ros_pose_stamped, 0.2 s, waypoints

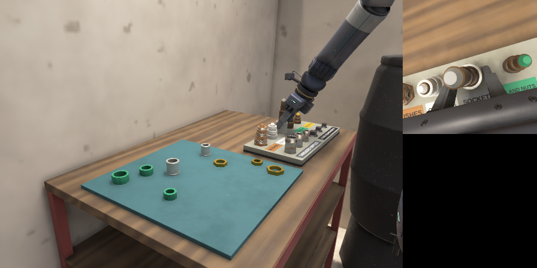R 538 -318 879, 49 -3 -87, -6 -100 0, 45. Base. Camera 204 628 1168, 55 -77 -32, -81 -59 0
pose: {position: {x: 0.5378, y: -0.3183, z: 0.8794}, orientation: {x: 0.967, y: -0.029, z: 0.252, w: 0.006}}
gripper: {position: 0.0454}
base: {forward: 0.0000, left: 0.0000, turn_left: 0.000}

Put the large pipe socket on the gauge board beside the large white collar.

pose: {position: {x: 0.5379, y: -0.3182, z: 0.8793}, orientation: {x: 0.968, y: -0.029, z: 0.251, w: 0.007}}
gripper: {position: 0.0492}
base: {forward: 0.0000, left: -0.0001, turn_left: 0.000}
